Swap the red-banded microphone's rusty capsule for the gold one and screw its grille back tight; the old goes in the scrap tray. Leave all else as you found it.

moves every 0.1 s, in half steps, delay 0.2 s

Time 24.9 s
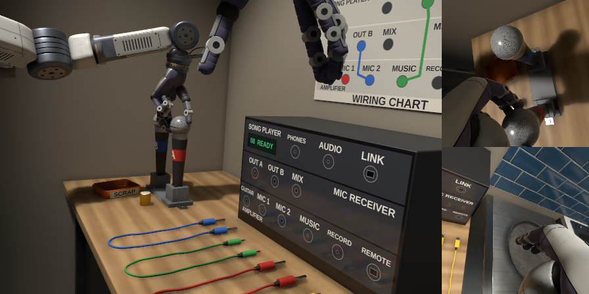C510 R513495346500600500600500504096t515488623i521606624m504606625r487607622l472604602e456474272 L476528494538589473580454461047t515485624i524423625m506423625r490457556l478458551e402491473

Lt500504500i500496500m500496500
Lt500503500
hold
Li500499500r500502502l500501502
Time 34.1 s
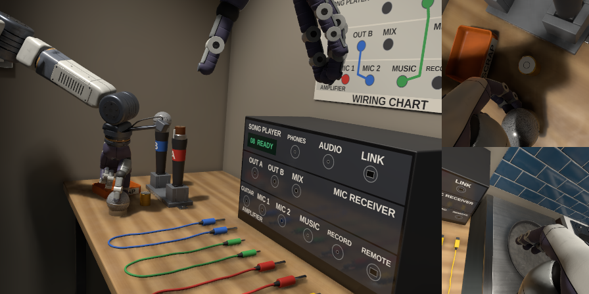C510 R513495346500600500600500504096t515488623i521606624m504606625r487607622l472604602e456474272 L444574470500589454515454412058t515490625i524417625m507417625r490457556l478458551e374482481

L500474513r500502507l501501506
L502450526i500498500
L509434538506500501500r500500504l501500504
L517428547511502502500t500493500i500507500m500507500r500500502
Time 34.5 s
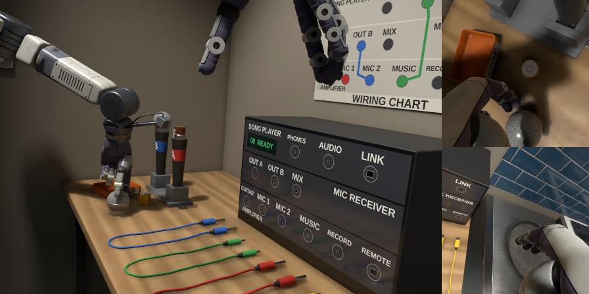C510 R513495346500600500600500504096t515488623i521606624m504606625r487607622l472604602e456474272 L444570472500589454515454412064t515492625i523414625m507414625r490460563l479461557e373481481

L529422553518502501500t500497500i500502500m500502500
L542418556524500499500t500484499i499507500m500508499r500500499l500500499
L550416550526502498500t500497500i500505500m500505500r500500501l500501500
L555418544527502500500t500497500
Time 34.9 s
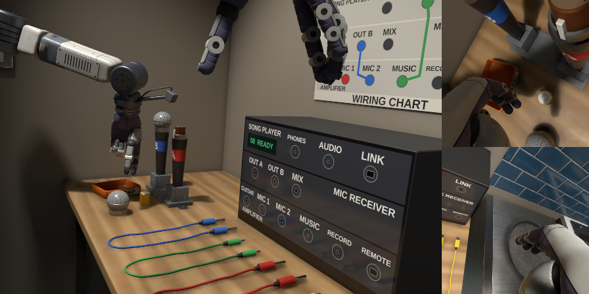C510 R513495346500600500600500504096t515488623i521606624m504606625r487607622l472604602e456474272 L450552484500594465514466407054t515487625i524418626m507418625r491460565l479461559e372479481

L562418533527502500500t500501500l500500501e555510494
L570418523527502500500t501485497i500507499m500506498r499500498l500499499
L576420511527502500500t500499500i500501500m500501500r499500500l500499500
L574434502524502499500t500489498i499507499m500507499r500500499l500500499
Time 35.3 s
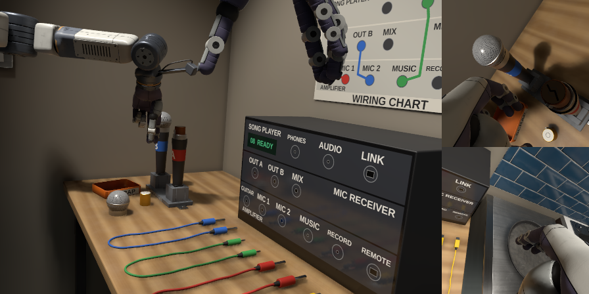C510 R513495346500600500600500504096t515488623i521606624m504606625r487607622l472604602e456474272 L463533493500599485512485402041t515480624i524424625m507424625r490460566l479461559e383481480

L562458499519502498500t499506501i500499500m500499501r500500501l500500501
L542484499514502499500
L518498501
hold
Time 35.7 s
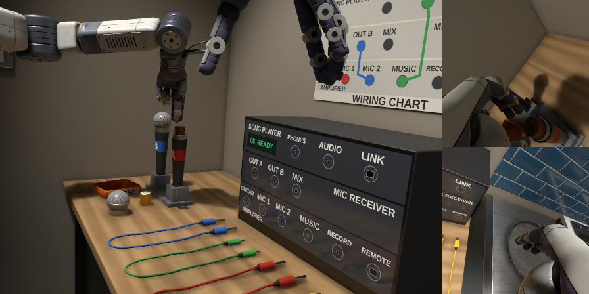C510 R513495346500600500600500504096t515488623i521606624m504606625r487607622l472604602e456474272 L476524494500600499511499401037t515478624i523426625m507426625r490460566l478461559e396483476

hold
hold
L499514498
L500526500t500497500i500503500m500503500
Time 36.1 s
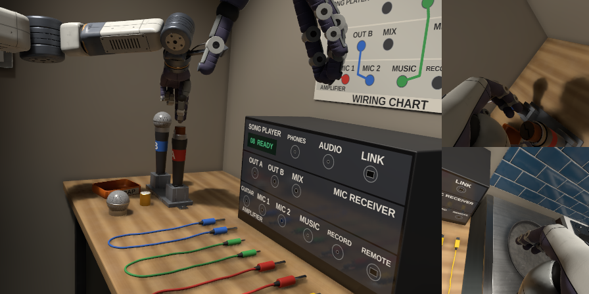C510 R513495346500600500600500504096t515488623i521606624m504606625r487607622l472604602e456474272 L477524494500600500511500401041t515481624i524425625m507425625r490460566l478461560e397483476

L500530500t501492499m500504499r500500499l501500499
L500528500t500495500i500503500m500504500r501500500l501500500
L500518500t500496500i500505500m500505500r501500500
L500508500t501490498i500505499m500505499r500500499l500500499
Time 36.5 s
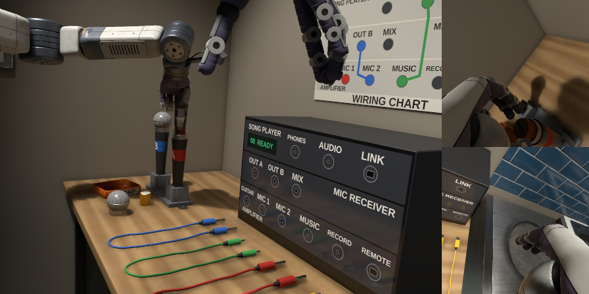C510 R513495346500600500600500504096t515488623i521606624m504606625r487607622l472604602e456474272 L477529494500600500511500401032t515475624i523428625m507428625r490460566l479461559e396484476

Lt500498500i500503500m500504500r499500500l500501500
Lt500498501i500503501m500504501
L500500500t500496499i500502500m500502499
Lt502481494i499508498m499507497r500499498l500499498
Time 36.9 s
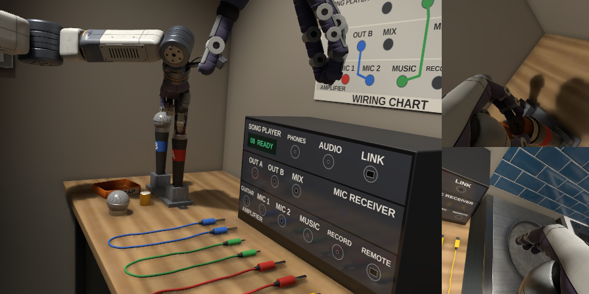C510 R513495346500600500600500504096t515488623i521606624m504606625r487607622l472604602e456474272 L477530494500600500511500401025t515472624i524432625m507433625r490460565l479461559e396485476

L500498500t502476491i499509496m499509495r500500497l501500497
L500476500t502479493i499510497l501500497
L496456501t502478492i498513496m500512496r500500497l501499497
L472462506500510500500t502478492r500500497l501500497
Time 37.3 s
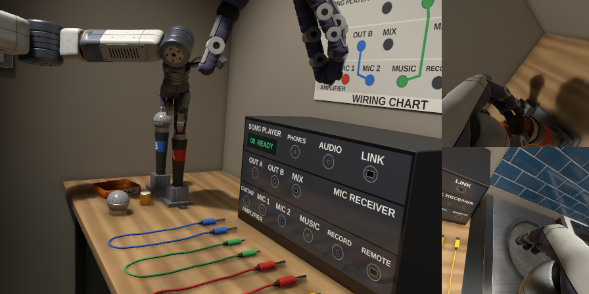C510 R513495346500600500600500504096t515488623i521606624m504606625r487607622l472604602e456474272 L477530494500600500511500401020t516469623i524433625m506434624r490460564l479461557e396485476

L445484513500524500500t502477491l500500498
L415510523500536500500t502476491r500499497l500500498
L396530528500546500500t502474490i498514496m500512495r500499497l500500498
L394548529500552500500t503473489i498515496m500513495l500499498
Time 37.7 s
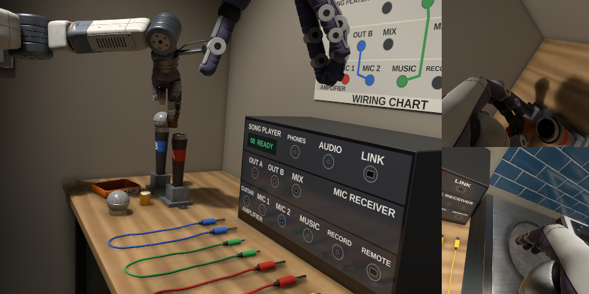C510 R513495346500600500600500504096t515488623i521606624m504606625r487607622l472604602e456474272 L469524496500600500499500400020t516469623i524433625m506435624r490460560l479461554e389482479

L402562529497554500500t503470487i498517495m499515494r500499498e363446497
L415578526497552500500l500499499e393454487
L428590527499552498500t503471488i498516495l500499499
L440600527500550500500t503472488i498515495m500513494r500499499
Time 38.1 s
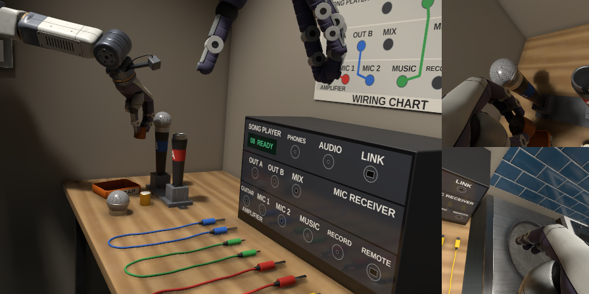C510 R513495346500600500600500504096t515488623i521606624m504606625r487607622l472604602e456474272 L447536502500600500462500408019t515469623i524434625m506435625r490459557l479460552e359471481

L450600527500544500500t503473489m501513495l500499499
L467588520500532500500t502475490i498514496m501512495r499499499
L483568510500518500500r499499499
L494538502499508498500t502476491i497513496m500512495
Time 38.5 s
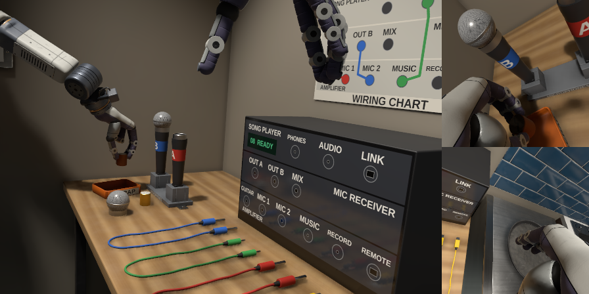C510 R513495346500600500600500504096t515488623i521606624m504606625r487607622l472604602e456474272 L434556508499600500433500426019t515469623i524434625m506435625r490458556l478458551e348465479

Lt502477491m499511495
Lt502478492i497512496
Lm500511496
hold
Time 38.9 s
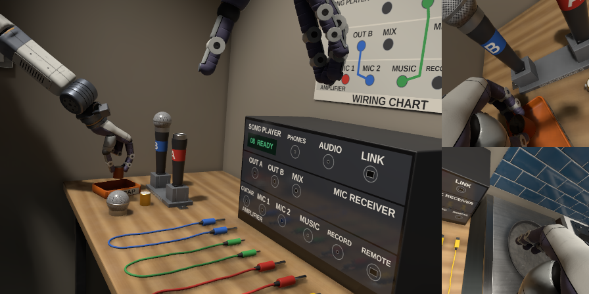C510 R513495346500600500600500504096t515488623i521606624m504606625r487607622l472604602e456474272 L433563508500600500428500430020t515469623i523434625m505435625r490457556l478458551e350466479

Lt502477491
L503512500
L503536500
L501548502
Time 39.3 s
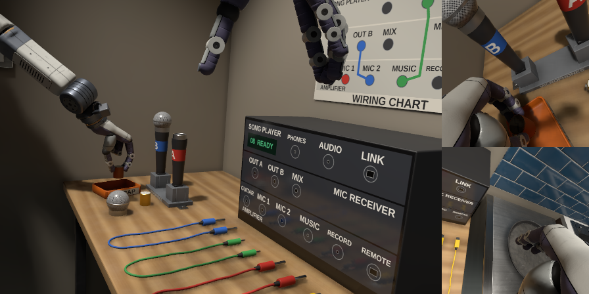C510 R513495346500600500600500504096t515488623i521606624m504606625r487607622l472604602e456474272 L433564508500600500428500430020t515469623i523434625m506435625r490457556l478458551e350466479

L501542502t502476491i498513496m499512495
L501530502t501487496i499507498m500506497
L500516500t500501500i500501500m501500500
Lt500502500i500498500m501498500
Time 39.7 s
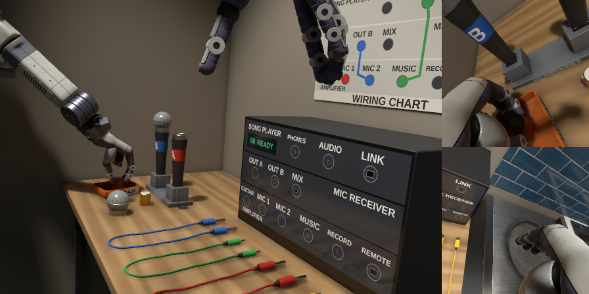C510 R513495346500600500600500504096t515488623i521606624m504606625r487607622l472604602e456474272 L434573508500600499428500430020t515469623i523433625m506435625r490457556l478458551e354469480

L499500498t500504500i500496500m500496500
Lt500506500i500494500m500494500r500501502l500501501
Lt500507500i500495500m500495500r501503503l501503503
Lt500504500i500499500r500502506l500501504
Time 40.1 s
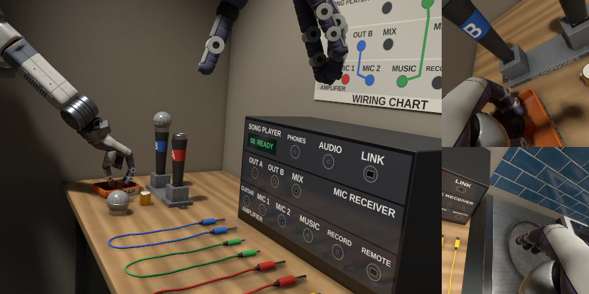C510 R513495346500600500600500504096t515488623i521606624m504606625r487607622l472604602e456474272 L434574508500600500428500430029t515474624i523429625m506431625r490458556l478458551e355470481

L500486500t500505500i500498500m500496500r500501504l501501503
L500462500l501500506
L508452491500510500500r500500502
L526458475500532500500r500500502
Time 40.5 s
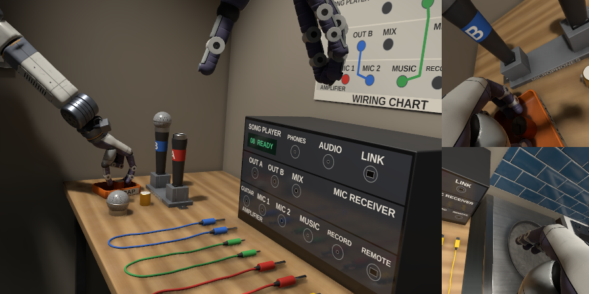C510 R513495346500600500600500504096t515488623i521606624m504606625r487607622l472604602e456474272 L434570509500600500428500430039t515480624i524426625m507425625r490460561l479461556e353469480

L538472467500546500500t500501501r500500502
L541488464500548500500r500500502
L539498466500546500500r500500502
L538500467500546500500r500500502
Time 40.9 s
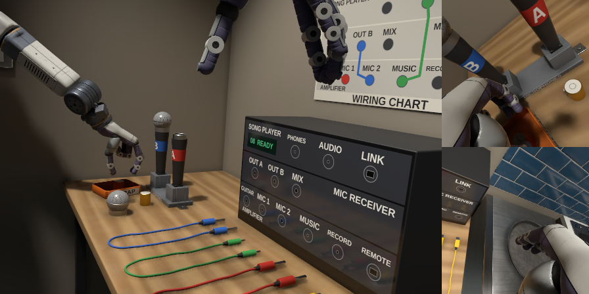C510 R513495346500600500600500504096t515488623i521606624m504606625r487607622l472604602e456474272 L439564503500600500414500449042t515482624i524425625m507425625r490460564l479461559e353466480

L536500468500546500500
L538500467500546500500
L540500463500548500500
L540500463500548500500
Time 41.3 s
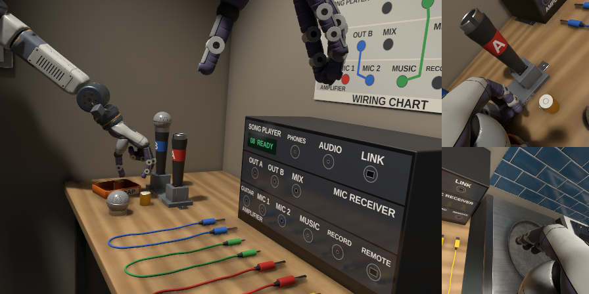C510 R513495346500600500600500504096t515488623i521606624m504606625r487607622l472604602e456474272 L449564495500600500401500486042t515482625i524425625m507425625r490460566l479460559e359469481

L536510468500544500500
L526524475502532499500
L516526485500520497500
L505516494
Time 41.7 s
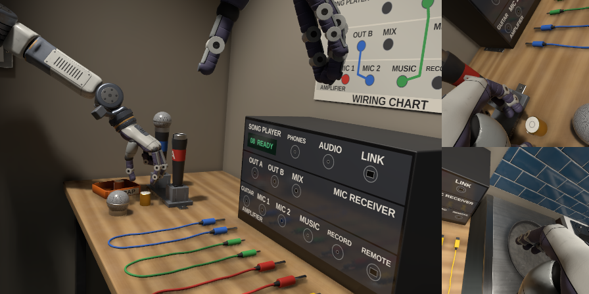C510 R513495346500600500600500504096t515488623i521606624m504606625r487607622l472604602e456474272 L456566488500600500401500516042t515482625i524425625m507425625r490460566l479460559e365475482

L500504500500502500500
hold
hold
hold
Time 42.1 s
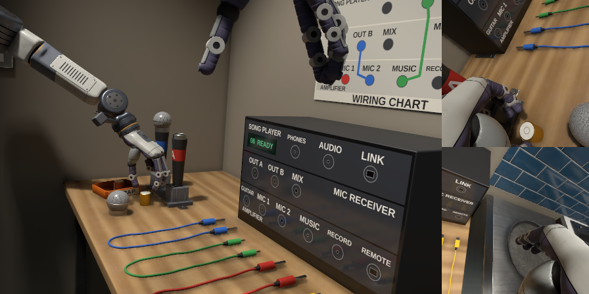C510 R513495346500600500600500504096t515488623i521606624m504606625r487607622l472604602e456474272 L457568488500600500402500520042t515482625i524425625m507425625r490460566l479460559e366476482

L500512500
L497524500t500497500i500503500m500503501
L497530500t500491499i500504500m500503500r500500499
L498528501t500495500i500504500m500504500r500500501
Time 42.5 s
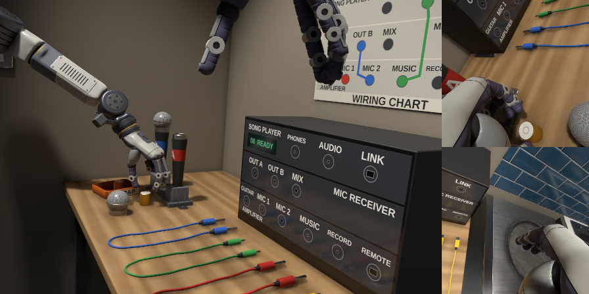C510 R513495346500600500600500504096t515488623i521606624m504606625r487607622l472604602e456474272 L457570488500600500402500520041t515481625i524426625m507425625r490460566l479460559e367477482

L500520500t500498500m500505500
Lt501489498i499506499m500507499r500500499l500500499
L500502500t500496500i500504500m500504500r500500499l500501500
Lt500497500i500504500m500505500r500499500
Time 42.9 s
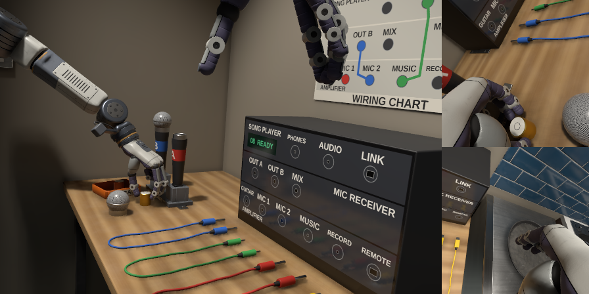C510 R513495346500600500600500504096t515488623i521606624m504606625r487607622l472604602e456474272 L457575488500600500402500520031t515476624i523430625m507430625r490460566l479460559e369479481

Lt500495499m500503499
Lt502480493i499508497m499509496r500500498l500499498
L500496500t503468486i498514495m499514493r500500497l501500497
L500476500500498500500t504468486i498515495m499515494l501499497
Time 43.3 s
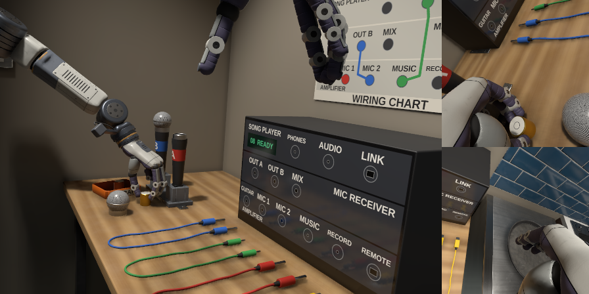C510 R513495346500600500600500504096t515488623i521606624m504606625r487607622l472604602e456474272 L457575488500600500402500520023t515472624i523434625m507434625r490459566l479461559e369479481

L498448497500494500500t503468486i498517494m500516493r500500497l501499497
L490422490500482500500r500500497
L485404484500470500500t503470487l500500498
L484394479500464500500i498516495r500500497l500500498
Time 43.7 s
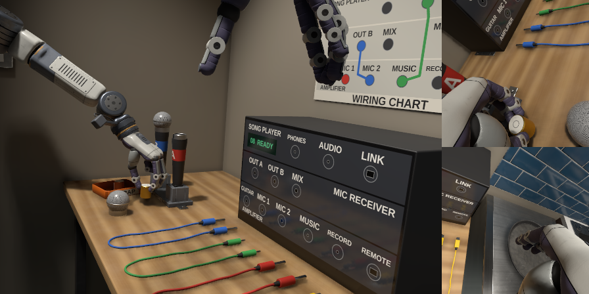C510 R513495346500600500600500504096t515488623i521606624m504606625r487607622l472604602e456474272 L456567487500600500401500517020t516469623i524434625m506434624r490459562l479460555e366476482

L483394478498460501500
L483392478498458501500t503471488i497515496m498515494r500499497l500499498e450454487
L487396480498456501500t503472489i497514496l500499498e459472488
L502402489498438501500t502473489m499514494e479496496
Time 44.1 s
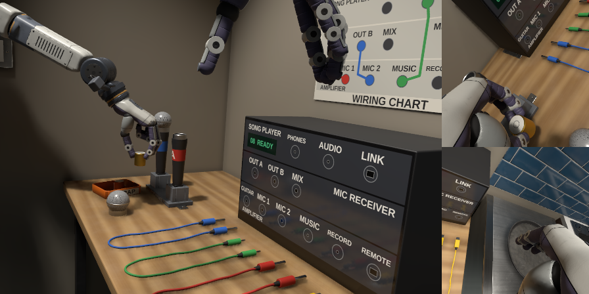C510 R513495346500600500600500504096t515488623i521606624m504606625r487607622l472604602e456474272 L453545483500600500401500489020t516469623i524434625m507434624r490460559l479460553e355464480

L520416503500420500500t502474490i498514496m500513495r499499498l500499499e518524507
L543440518500404500500t502475490i499513495
L560468530500398500500t502476491i499513496m500512495r500499499
L570490537500396500500t502477491r500499499
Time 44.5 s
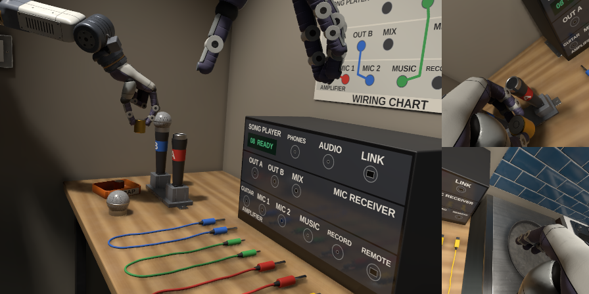C510 R512495346500600500600500504096t515488623i521606624m504606625r487607622l472604602e456474272 L454524482500600500418500443020t516469623i523434625m506435625r490458556l478458551e351463479

L573502541498396501500i498512496
L570506537498400501500e655574474
L564508532501408502500
L544516519501438502500t502476491i498513496m500513495
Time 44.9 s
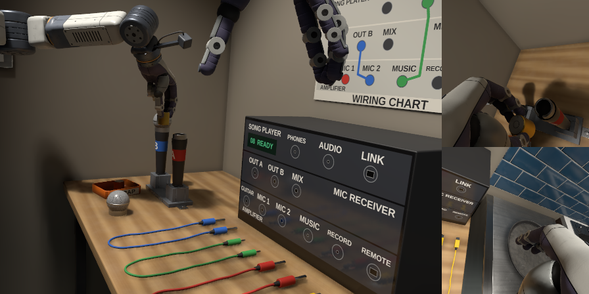C510 R513495346500600500600500504096t515488623i521606624m504606625r487607622l472604602e456474272 L470522491501600499491499400020t516469623i524434625m506434625r490457556l478458551e385483479

L526532508500464503500t502475490
L511524504501484502500
hold
L500502500
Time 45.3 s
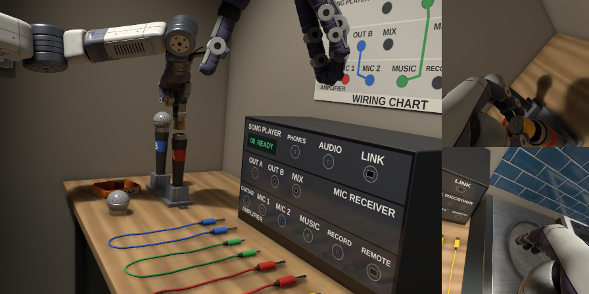C510 R513495346500600500600500504096t515488623i521606624m504606625r487607622l472604602e456474272 L477526494500600500523500403020t516469623i524434625m507434625r490457556l478458551e400488474

hold
hold
hold
L499502498
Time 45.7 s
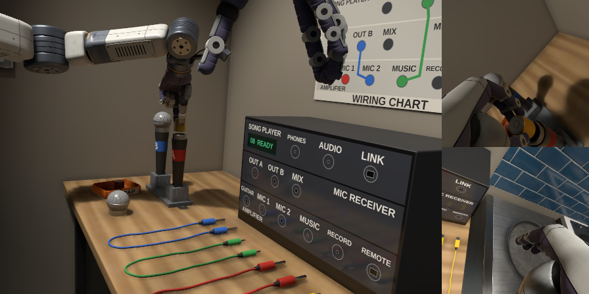C510 R513495346500600500600500504096t515488623i521606624m504606625r487607622l472604602e456474272 L477526494500600501523501403020t516469623i524434625m507434625r490457556l478458551e400488474

L500506497
L502508496t502476491
L500510497
L499512498
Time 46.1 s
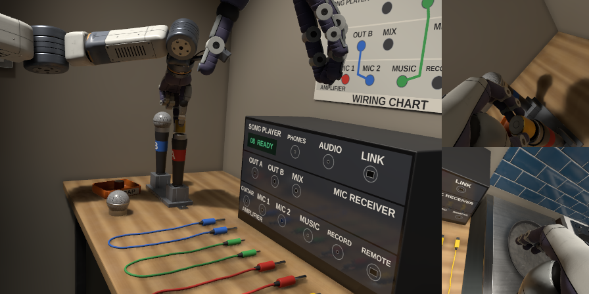C510 R513495346500600500600500504096t515488623i521606624m504606625r487607622l472604602e456474272 L477527494500600500523500403020t516469623i524434625m507434625r490457556l478458551e400489474

L500512500
L500510500
L500510500
L500510500
